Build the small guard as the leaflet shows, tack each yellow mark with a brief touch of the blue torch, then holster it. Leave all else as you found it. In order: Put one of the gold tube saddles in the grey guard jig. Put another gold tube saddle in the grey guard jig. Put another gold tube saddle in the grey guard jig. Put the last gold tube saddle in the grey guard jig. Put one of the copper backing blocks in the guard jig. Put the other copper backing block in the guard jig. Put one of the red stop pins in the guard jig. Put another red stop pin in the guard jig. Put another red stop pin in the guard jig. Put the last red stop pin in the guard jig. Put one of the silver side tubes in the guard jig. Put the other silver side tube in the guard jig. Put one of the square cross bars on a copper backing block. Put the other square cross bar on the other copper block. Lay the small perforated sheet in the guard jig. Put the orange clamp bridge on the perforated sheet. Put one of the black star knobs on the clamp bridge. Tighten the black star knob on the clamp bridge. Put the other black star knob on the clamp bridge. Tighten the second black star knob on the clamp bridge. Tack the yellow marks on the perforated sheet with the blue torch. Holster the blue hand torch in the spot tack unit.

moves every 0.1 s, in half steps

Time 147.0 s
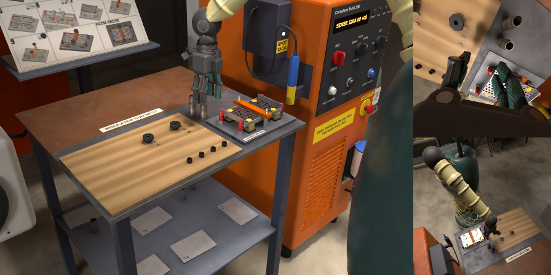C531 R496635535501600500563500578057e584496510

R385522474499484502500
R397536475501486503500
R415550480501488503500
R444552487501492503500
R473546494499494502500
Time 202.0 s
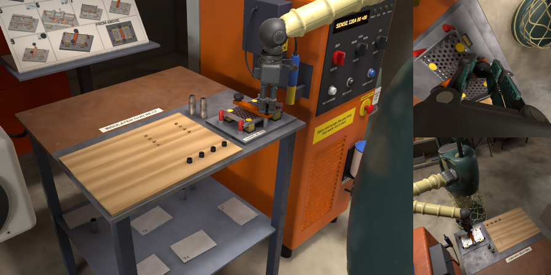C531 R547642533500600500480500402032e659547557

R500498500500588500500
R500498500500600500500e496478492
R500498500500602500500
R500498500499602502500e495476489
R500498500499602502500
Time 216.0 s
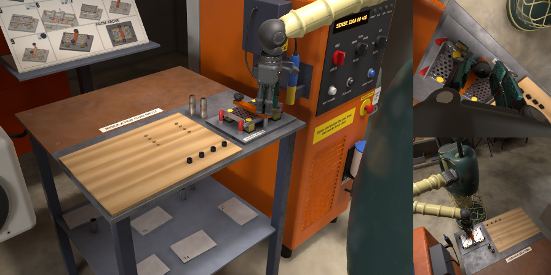C531 R547642533501600500464501407045e659548557

R500498500500432500460
R501500498500472500460
R499500502500494500467
hold
hold
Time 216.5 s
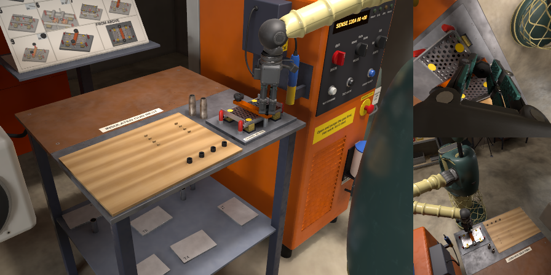C531 R547642532500600500485500401032e660549558

hold
hold
R500500500500544500500e500498500
R498500499500588500500
R499500502500602500500e494482494
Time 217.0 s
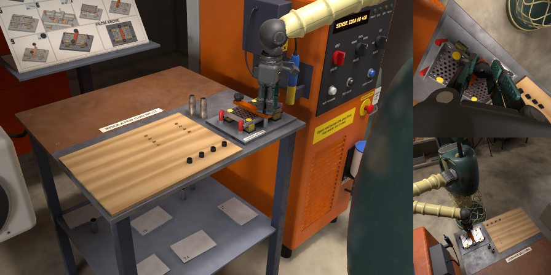C531 R547642532500600500446500416032e659548557

R499500502500604500500
R499500502500604500500e497478493
R499500502499604502500
R499500502499602502500e496480492
R499500502499602502500
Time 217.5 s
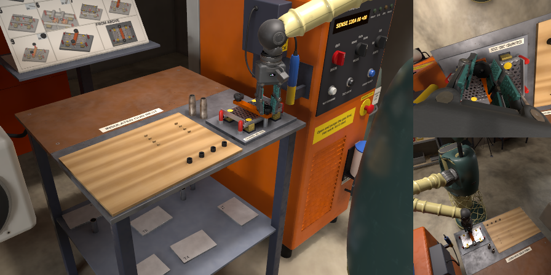C531 R547642532501600500400501496032e657542555

R501500503499604502500e495480489
R501500503499604502500
R502500501499602502500e496474488
R502500501499604502500
R502500501499604502500e494468484
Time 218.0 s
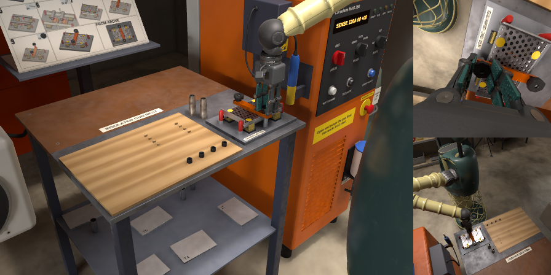C531 R547642532500600500441501581032e654533551

R502500501499604502500
R502500501499606502500e487462479
R503500499500608500500e484460477
R503500499500608500500
R503500499500606500500e475450469
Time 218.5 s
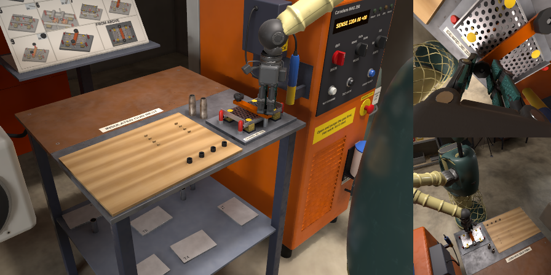C531 R547642533499600500537500593032e649522545

R503500499500608500500
R502500497499608502500e468446462
R502500497499610502500
R502500497497612501500e459444453
R502500497497614501500e454444450
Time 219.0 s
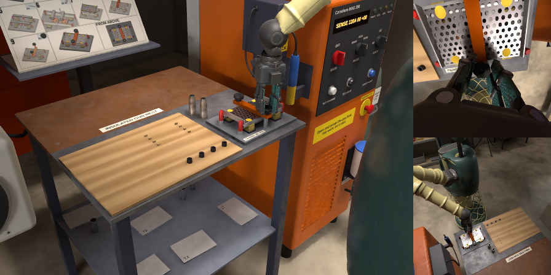C531 R547642533500600501599500515032e638506534

R501500496499616502500e445442442
R501500496499618502500
R501500496499620502500e431444430
R501500496499620502500
R499500497499620502500e425454428
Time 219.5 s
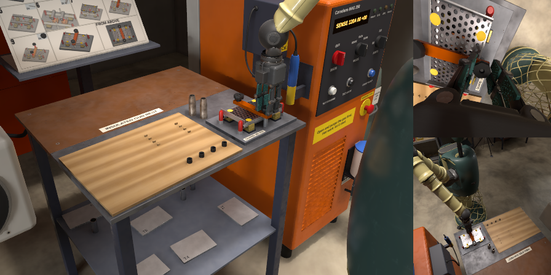C531 R548643533500600500557500418032e621491516

R499500497500592500500
R499500497500542500500
R498500499500512500500
hold
hold
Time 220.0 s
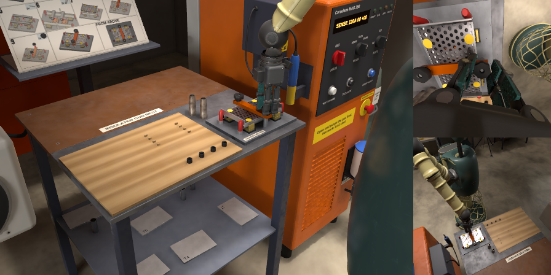C531 R548643533500600500530500405032e613487509

R497500498500500500514
R497500498500490500513e507504507
R497500498500450500500e536518533
R499500497500408500500e562532558
R502500501502390501500e573544570
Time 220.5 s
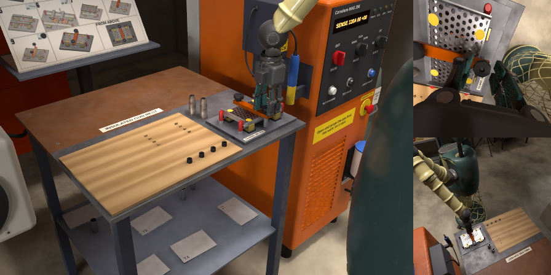C531 R547643532500600500571500430045e620490516

R502500501502386501500
R498500499500384500500e572558569
R498500499501384498500e569566570
R500500500503388499500
R500500500500390500500e551562553
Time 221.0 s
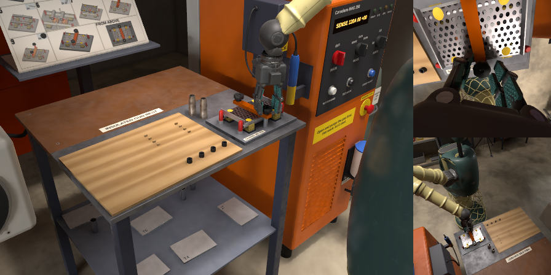C531 R547643533499600501595500532045e638506534

R499500497500392500500e549566552
R500500500500394500500e541560544
R500500500501394498500e533554537
R498500499503396499500
R499500497502396501500e526550529
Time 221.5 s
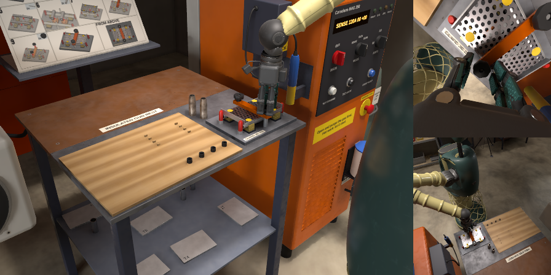C531 R547643533499600500522500598045e649522545

R499500497500394500500e525552531
R500500500500394500500
R500500500500398500500e518540519
R499500497501400498500e516540520
R499500497503398499500
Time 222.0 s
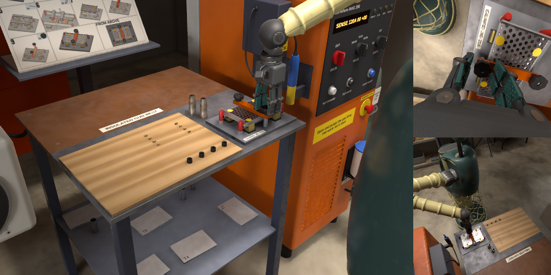C531 R547643533500600500430500571045e655535552

R500500500502398501500e513530513
R500500500500398500500e512534515
R498498499500398500500
R499500497500422500460e506522509
R499500497500462500460
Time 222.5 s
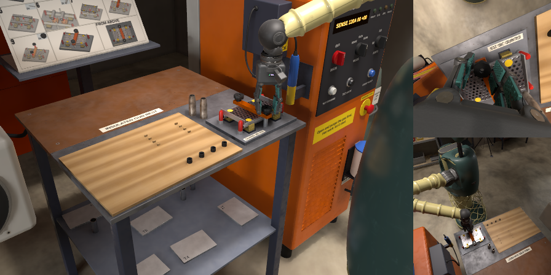C531 R547643533500600499400500494035e658542555

R500500500500490500460
R500498500500500500490
R500498500500500500490
R500498500502500501490
hold
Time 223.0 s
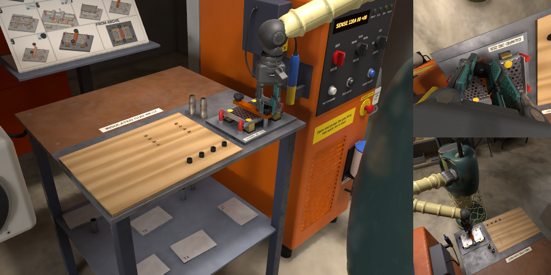C531 R547643533500600499400500492031e658543555

hold
hold
R500500500500544500500
R500500500500588500500e494478491
R500500500500602500500
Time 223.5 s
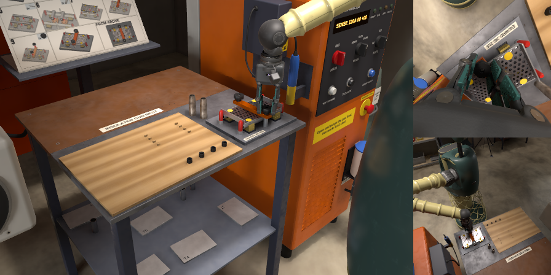C531 R547643533500600499406500534031e657540554

R500500500500604500500e492470487
R500500500500602500500
R500500500500602500500e488466485
R500500500498596499500
R500500500498572499500e492472487
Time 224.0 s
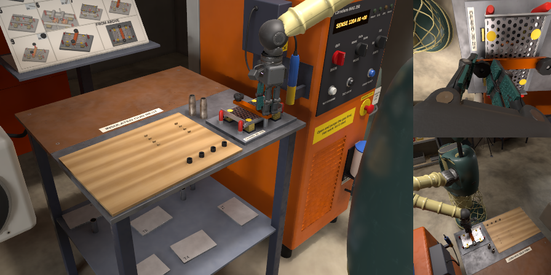C531 R547643533499600500470500596031e654531550

R500498500500548500500
R500498500500538500500
R500498500500536500500e496490495
R500498500498538499500
R500498500498538499500
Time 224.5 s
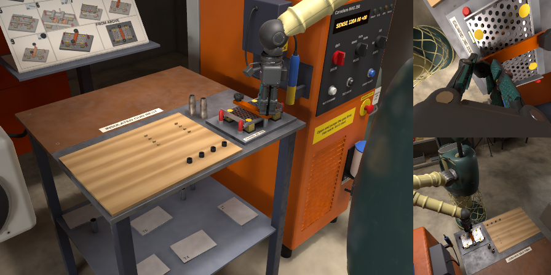C531 R547643533500600500507500600031e652527548

R500498500500536500500
R500498500499536502500e496488492
R500498500499536502500
R500498500500536500500e494486491
R500498500500538500500
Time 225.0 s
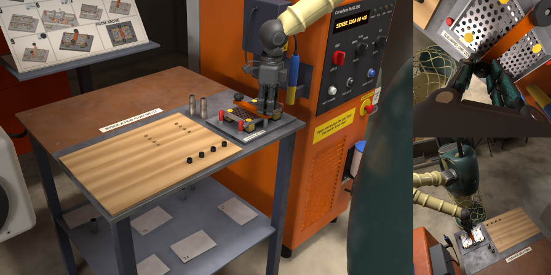C531 R547643533500600500540500592031e649522545

R500498500500538500500
R500498500500538500500
R500498500499536502500e495486489
R500498500499536502500
R500498500499538502500e492486490
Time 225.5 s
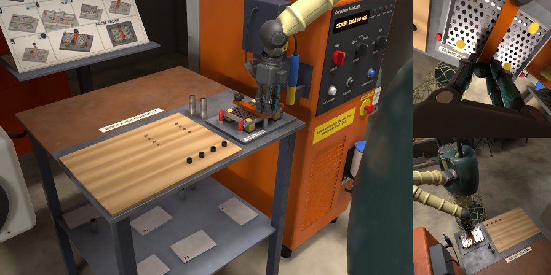C531 R547643533499600500569500572031e646517542

R500498500500538500500
R500498500500538500500
R500498500500538500500e490482486
R500498500500538500500
R500498500500530500500
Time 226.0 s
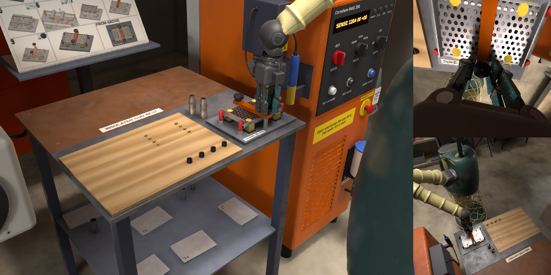C531 R547643533499600500587501549031e643512539

R500500500500488500500
Re509512508
hold
hold
hold
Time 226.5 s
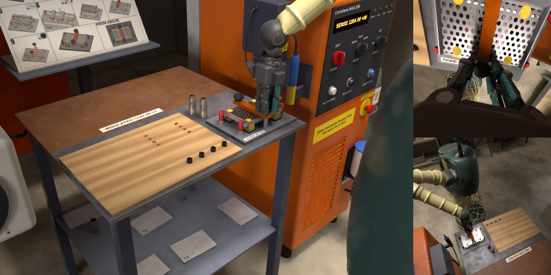C531 R547643533499600500584501554031e644513539

R500498500500500500515
R500496500
hold
hold
hold
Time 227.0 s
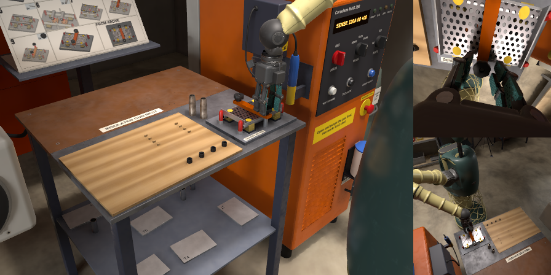C531 R547642533499600500584501554046e644513539

hold
hold
R499474497500498500510
R500446500502502501500e530486484
R504424505508514503500e540472469
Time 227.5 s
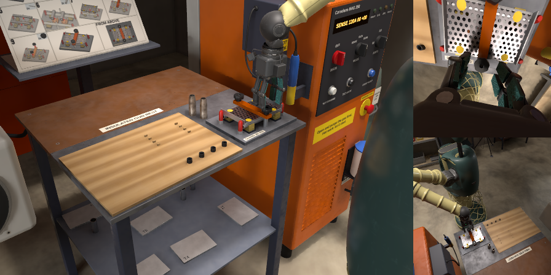C531 R547635533498600501585501553056e648511537

R507420512511524505500
R506442513509524504500
R504470512508520503500
R506486513508518503500e507484483
R507488512508516503500e528526519
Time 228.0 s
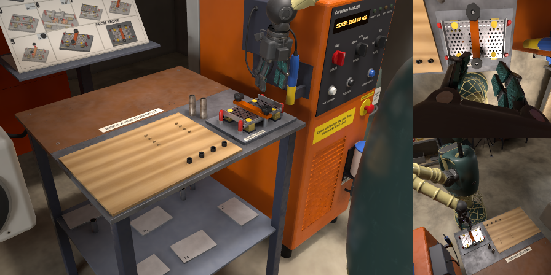C531 R549623537496599511594500534056e654503528

R507486512509516501500e550572555
R507486514508518503500e548574551
R509484523512528503500e534556535
R515478532522546503500e521536523
R519476539529558500500e498502503
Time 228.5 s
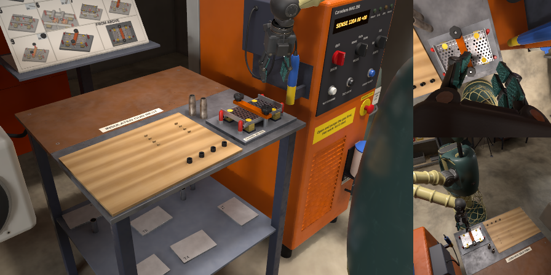C531 R553618544499597526600500504056e665519539

R523480544530562498500e468458476
R526486548531562494500e442434461
R526490548531564489500e420430461
R526492548531564487500e405438463
R526494548528564483500e394448468
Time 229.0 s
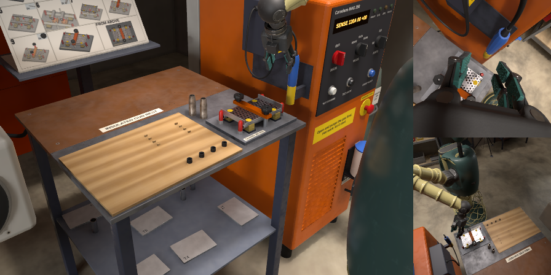C531 R560615557528585544585500447056e650505531

R525496545525562481500e390462475
R522498539521558480500e391474480
R517500528517550482500e400480481
R512500518512536486500e418484479
R506500509507522490500
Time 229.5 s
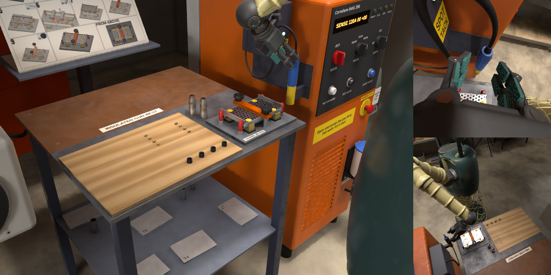C531 R565615566559572537552500415056e624498525

hold
hold
hold
R509510504
R519520511
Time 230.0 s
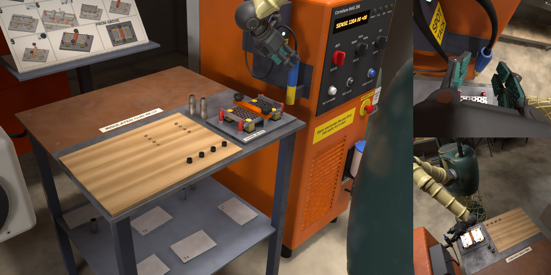C531 R566616566561571536551500414056e621498525

R526528515
R529532517e511516517
R527530513498500499500e511516519
R524526511498500499490e509514516
R519520508e505510511
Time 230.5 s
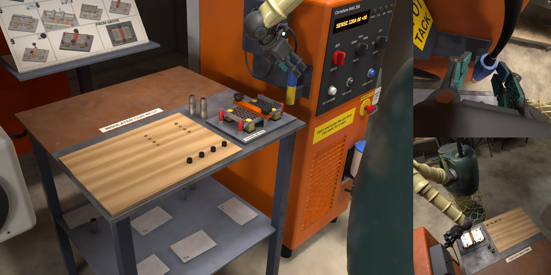C531 R573624571561571535551499414048e624501529

R514512504e504506505
R506504502e501504503
Re499502502
hold
R500500500500500500460
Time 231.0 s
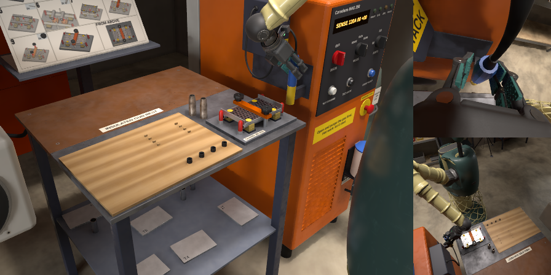C531 R575626571561571535551499414046e624502530

R500500500500500500460
R498498499500500500460
R499498497500500500469
hold
hold
